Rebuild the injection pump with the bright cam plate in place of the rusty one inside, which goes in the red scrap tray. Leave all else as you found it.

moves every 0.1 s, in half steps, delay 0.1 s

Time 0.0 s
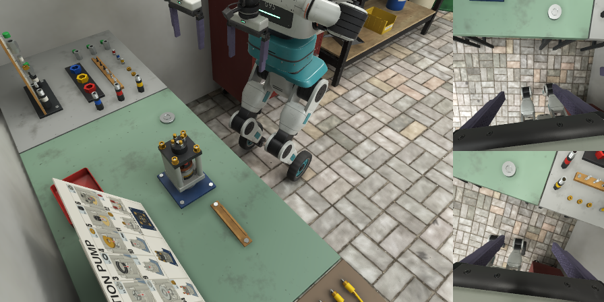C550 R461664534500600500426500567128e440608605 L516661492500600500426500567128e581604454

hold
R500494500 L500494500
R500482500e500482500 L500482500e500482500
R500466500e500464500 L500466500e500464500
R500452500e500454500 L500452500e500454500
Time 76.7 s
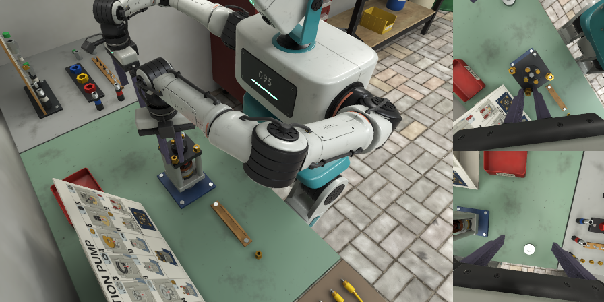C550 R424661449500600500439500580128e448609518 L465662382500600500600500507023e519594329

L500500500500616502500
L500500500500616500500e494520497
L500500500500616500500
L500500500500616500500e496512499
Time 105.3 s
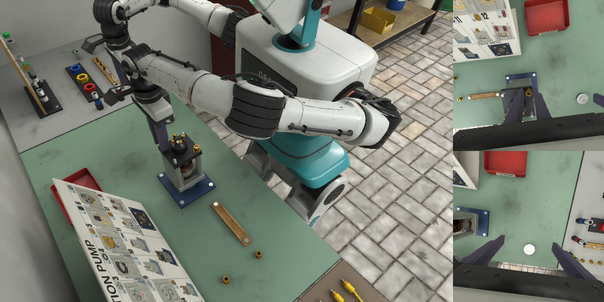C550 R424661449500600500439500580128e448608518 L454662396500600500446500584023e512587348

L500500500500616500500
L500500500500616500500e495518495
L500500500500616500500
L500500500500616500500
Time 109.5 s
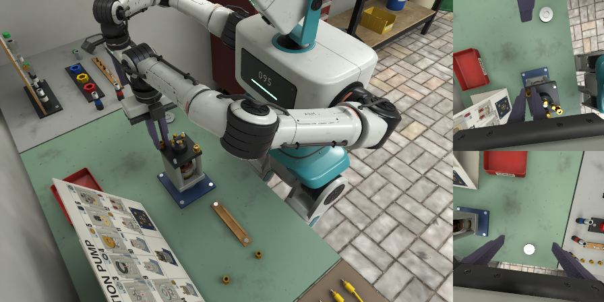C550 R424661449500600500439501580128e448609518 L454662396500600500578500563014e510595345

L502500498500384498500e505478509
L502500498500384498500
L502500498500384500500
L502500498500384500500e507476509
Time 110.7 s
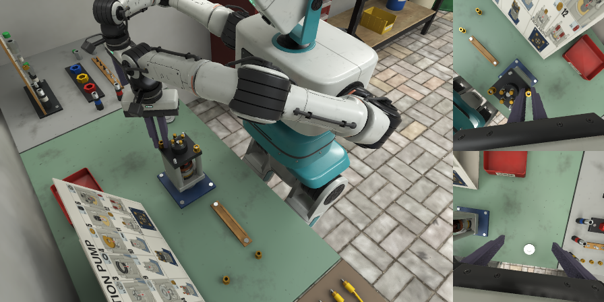C550 R424661449500600500439500580128e448609518 L454662395500600500401500485014e514581352

hold
hold
L500500500500500500510
L500500500500500500509
hold
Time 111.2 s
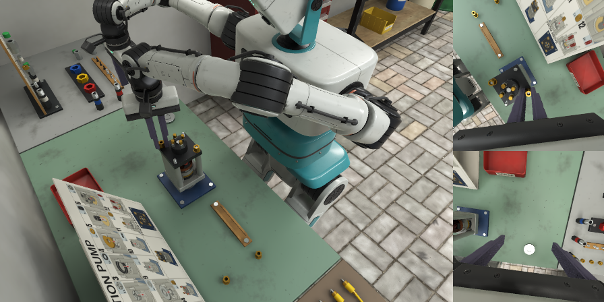C550 R424661449500600500439500580128e448609518 L454662395500600500404500471014e514580353

hold
L500500500500504500500
L500500500500540500500
L500500500500586500500
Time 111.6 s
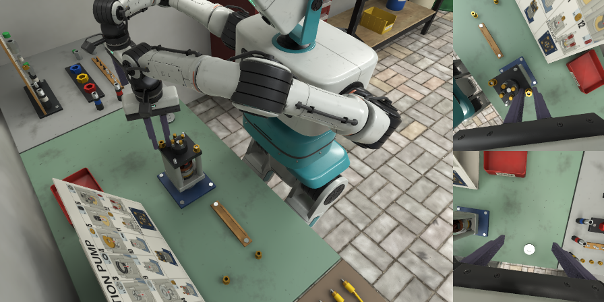C550 R424661449500600500439500580128e448609518 L454662395500600500403500476023e514580353

L500500500500610498500e492524483
L500500500500614500500
L500500500500616500500e494522487
L500500500500616500500
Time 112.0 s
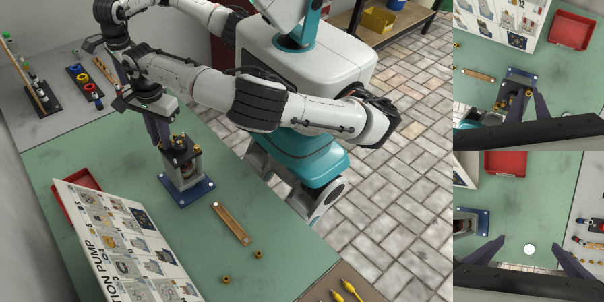C550 R424661449500600500439500580128e448608518 L454662396500600500416500553023e513585349

L498500500500616500500e493522491
L500500500500616500500
L500500500500616500500
L500500500500616500500e495518493
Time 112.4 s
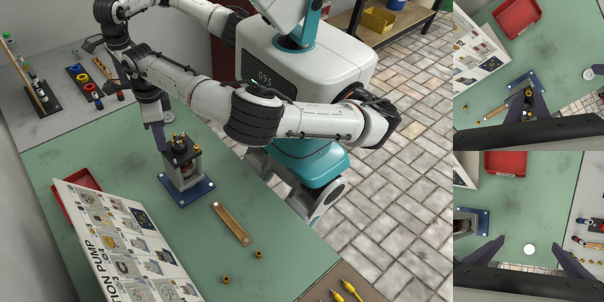C550 R424661449500600500439500580128e448609518 L454662396500600500487500599023e511590347

L500500500498616500500
L500500500498616500500
L500500500500616500500e497516494
L500502500500616500500
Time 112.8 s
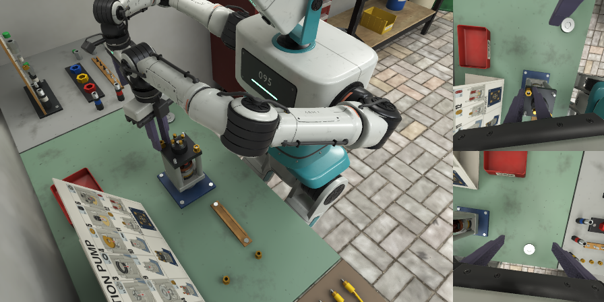C550 R424661449500600500439500580128e448609518 L454662396500600500567500574023e510594345

L502500500500616500500
L500500502500616500500e499514496
L500500500500616500500
L500500500500616500500e498512498
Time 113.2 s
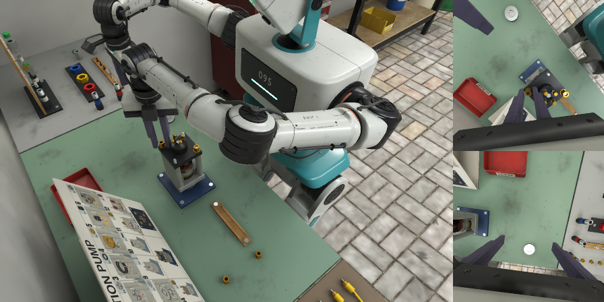C550 R424661449500600500439500580128e448608518 L454662395500600500600500496023e509598344

L500500500500616500500
L500500500500616500500e498510498
L500500500500616500500
L500500500500616500500
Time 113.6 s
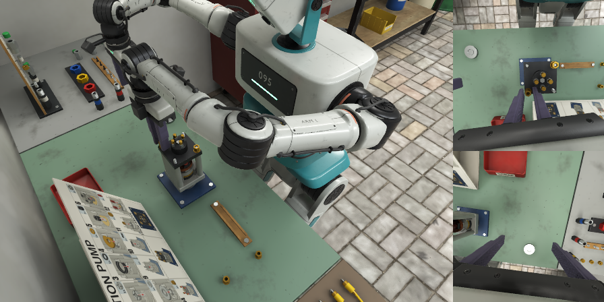C550 R424660449500600500439500580128e448609518 L454662395500600500561500421023e508601344

L500500500500616500500e498510500
L500502500500614500500
L500500500500578500500
L500500500502532500500
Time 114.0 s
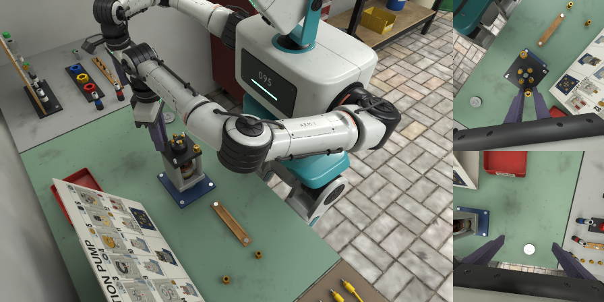C550 R424661449500600500439500580128e448609518 L454662395500600500483500402023e508603344

hold
hold
L500500500500498500477
hold
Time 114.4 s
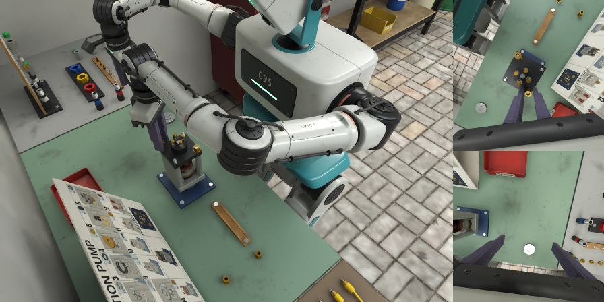C550 R424661449500600500439500580128e448609518 L454662395500600500476500403023e508604343

hold
hold
hold
hold
L500500500498496500500
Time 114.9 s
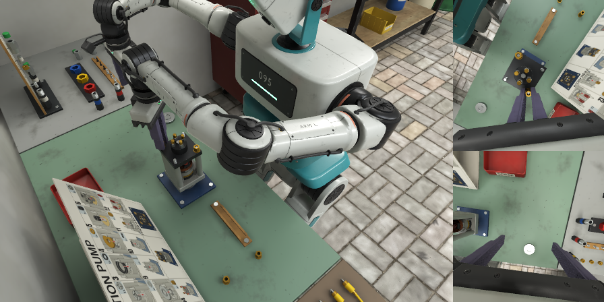C550 R424661449500600500439500580128e448609518 L454662396500600501477501403014e508604343

L500500500498462500500e502490502
L500500500500418500500
L500500498500394500500
L500500498500388500500e502486502
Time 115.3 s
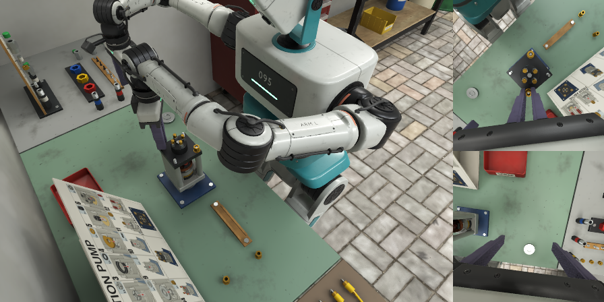C550 R424661449500600500439500580128e448608518 L454662396500600500517500401014e508603344

L500500498500388500500
L500498498500388500500
L500498498500388500500e504482503
L500498498500388500500
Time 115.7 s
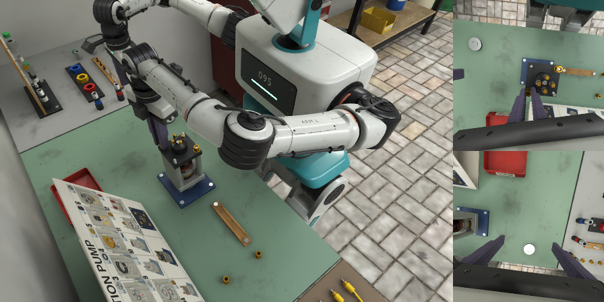C550 R424661449500600500439500580128e448609518 L454662396500600500585500447014e508601344

L501498496500388500500
L501498496500386500500e504484503
L501498496500386500500
L503498496500388500500e503480504
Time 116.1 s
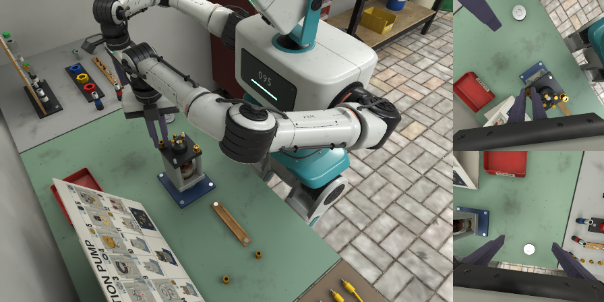C550 R424661449500600500439500580128e448609518 L454662396500600500596500528014e509597344

L503498496500388498500
L503498496500388498500
L503498496500388500500e505478507
L502498498500388500500
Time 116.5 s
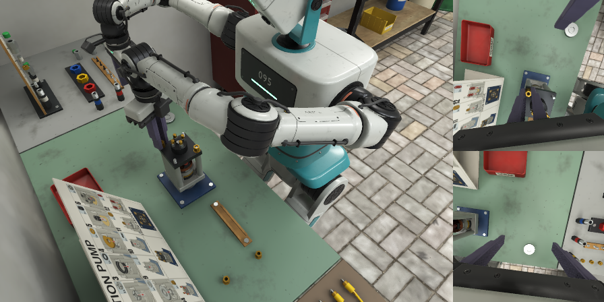C550 R424661449500600500439500580128e448608518 L454662396500600500543500590014e510594345

L502496498500386498500
L504496499500386498500e507476509
L504496499500388500500
L504496499500388500500e509472511
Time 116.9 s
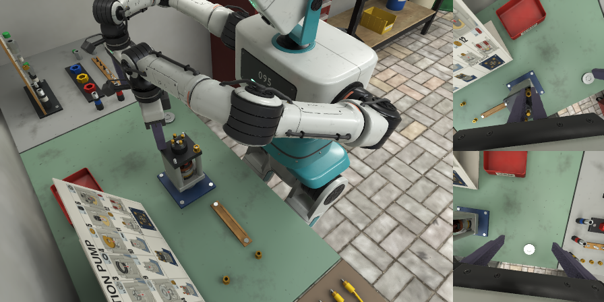C550 R424661449500600500439500580128e448609518 L454662396500600500461500592014e511589347

L504496501500388500500
L502496500500392500500
L502498500500426498500
L502500500500470498500
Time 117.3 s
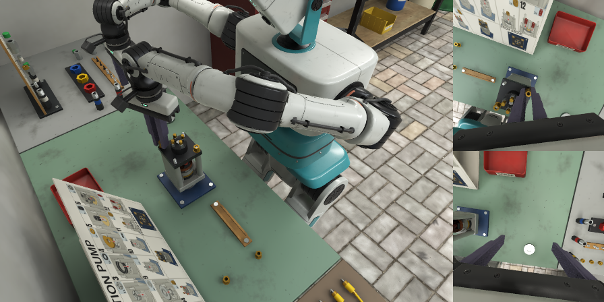C550 R424661449500600500439500580128e448609518 L454661395500600500407500536014e513585349

L500500500500494500500
hold
L502498500
L502480500500504500500e506488503
L502456498500506500500e511478506
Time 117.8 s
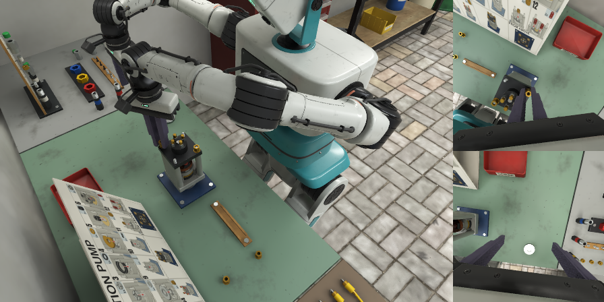C550 R424661449500600500439500580128e448609518 L454661395500600500405500530014e513584350

L508432489500512500500e519472496
L517420476500520500500e524470483
L530432457500524500500e535472460
L544458439500524498500e544478441
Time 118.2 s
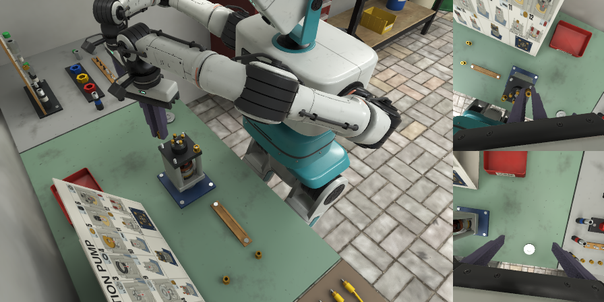C550 R424661449500600500439501580128e448609518 L456648393499600500408500539014e517578348

L555486420500526498500e553490422
L564510410500528498500e560504409
L567532406500528498500e563516407
L564546408498528498500e563524415
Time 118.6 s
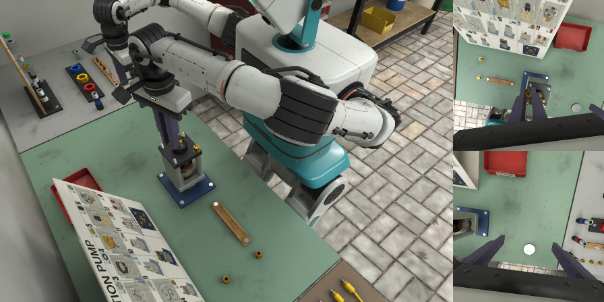C550 R424661449500600500439501580128e448609518 L467644377499600500417499556014e528576332

L562554411498530498500e563532421
L559558415498530498500e564538428
L557564417500530500500e565542436
L557570419500530500500e568546442
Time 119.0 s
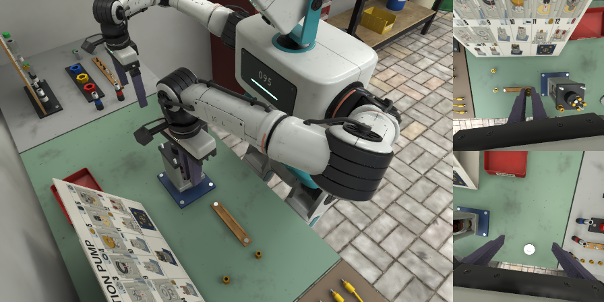C550 R424660449500600500439501580128e448608518 L481655357500600500432500573014e543583314

L557572421498528498500e567548448
L554576424498528498500e564548456
L550580428498530500500e563548464
L548584430500530500500e562550470
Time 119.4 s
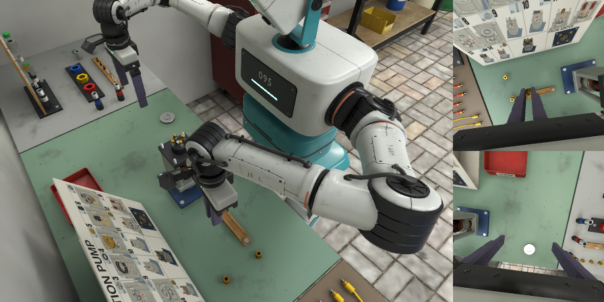C550 R424660448500600500439501580128e448609518 L493671340500600500450500587014e558593302

L545588435500530500500
L542592441498528500500
L530590457498524500500
L515580478500518500500
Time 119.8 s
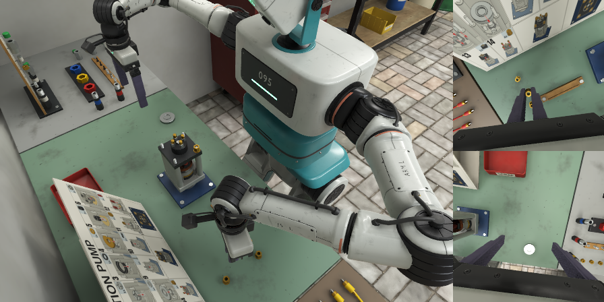C550 R424661449500600500439501580128e448609518 L503690326500600500470500596014e570605297

L505560491e496518497
L502538498
L500516500
hold
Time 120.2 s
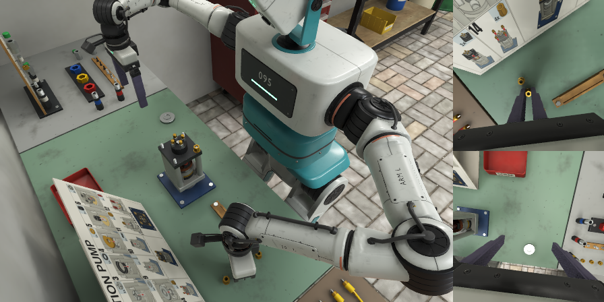C550 R424661449500600500439500580128e448609518 L506704323500600501478500598014e571610296

L500502500
hold
L500502500500500500510
hold
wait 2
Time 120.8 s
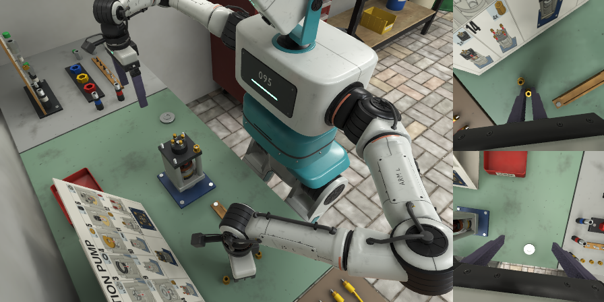C550 R424661449500600500439500580128e448609518 L506704323500600500478500598018e571610296

L500500500500502500500
L498478502500510500500
L497454504500522500500
L491436519500552500500
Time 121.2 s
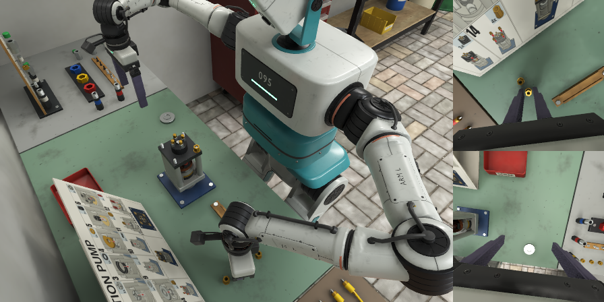C550 R424661449500600500439500580128e448609518 L505702323500600500484500599024e571610296

L485428538500584500500
L479428552500602500500e470464510
L478434558500606500500e462464513
L476438563500606500500e456468514
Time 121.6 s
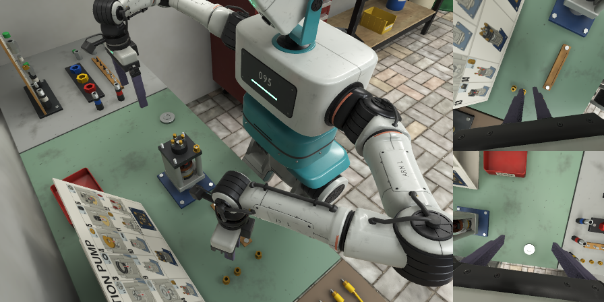C550 R424661449500600500439500580128e448609518 L502686332500600500545500589024e568604297

L475442567500606500500e449474518
L475444567500606500500e449476520
L473446569500606500500e445478523
L471448571500606500500e442480527
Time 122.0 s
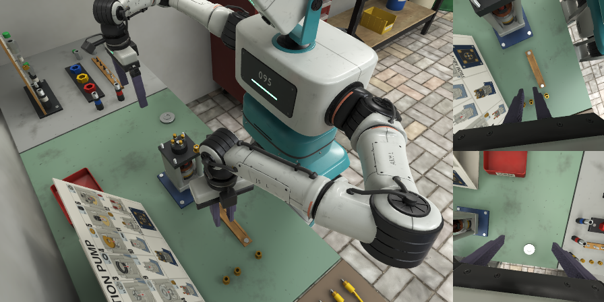C550 R424661449500600500439500580128e448609518 L496674346500600500596500530024e558597301

L472452573500606500500e442482531
L472452573500606500500e441484533
L470452573502606500500e439488536
L470458575502606500500e438492540
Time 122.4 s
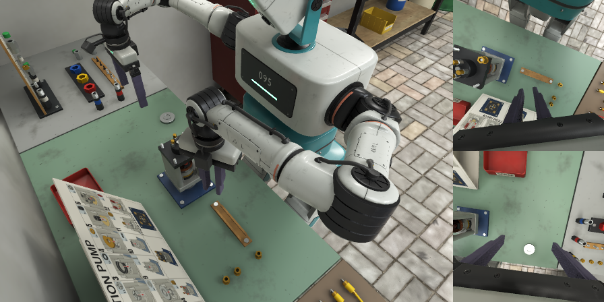C550 R424660449500600500439500580128e448609518 L490662362500600499588500452024e544593308

L470462577500606500500e437494546
L470464579500606500500e437496552
L469468581502606500500e438500554
L470482577502600500500e443508553
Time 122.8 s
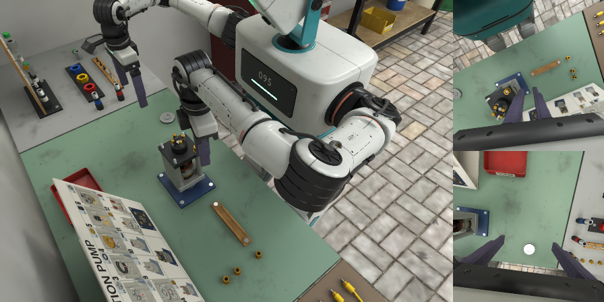C550 R424661449500600500439500580128e448609518 L483654379500600500526499404024e530591318

L473496571500592500500e447514552
L481516550500570500500e463520534
L491534523502544502500e480526512
L497530506502522502500e494518499
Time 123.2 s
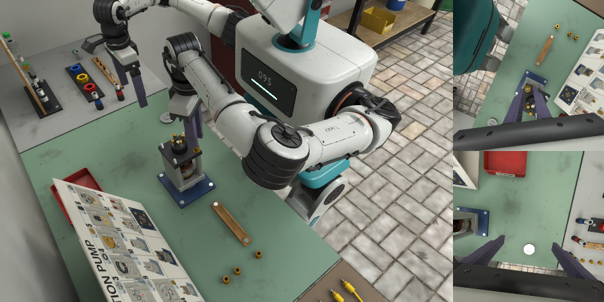C550 R424661449500600500439500580128e448608518 L479655392501600499467500406024e519594329

hold
hold
L500500500
hold
L500510500
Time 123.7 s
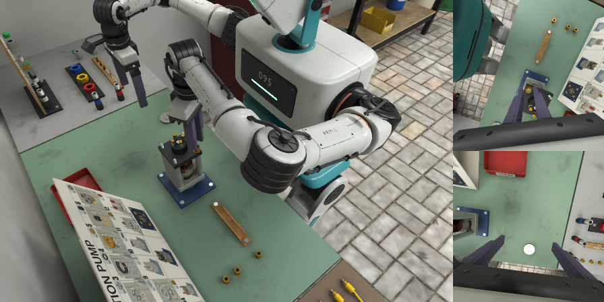C550 R424661449500600500439500580128e448609518 L478658392500600500461500408024e518596329

L500520500
L500524500
L500524498
L500516500
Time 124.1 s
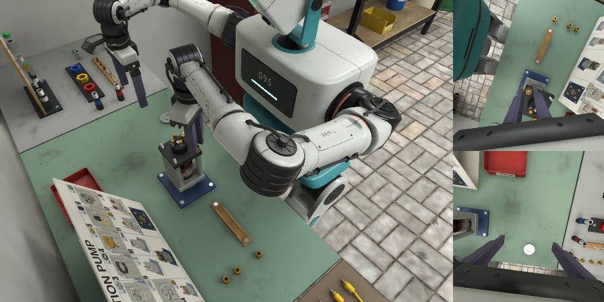C550 R424661449500600500439500580128e448609518 L478661392500600500462500408024e518598328

L500506500
hold
hold
L500500500500500500476
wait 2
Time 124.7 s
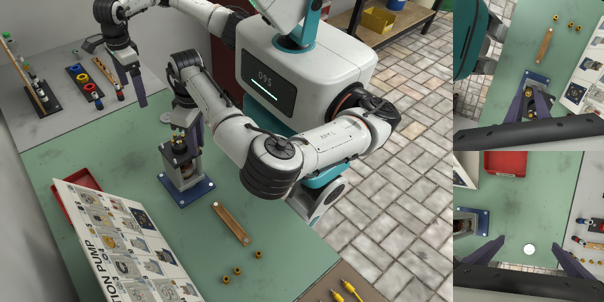C550 R424661449500600500439500580128e448609518 L478663392500600500462500408024e518599328

hold
hold
hold
L500500500500482500500
L500500500500436500500e504484503
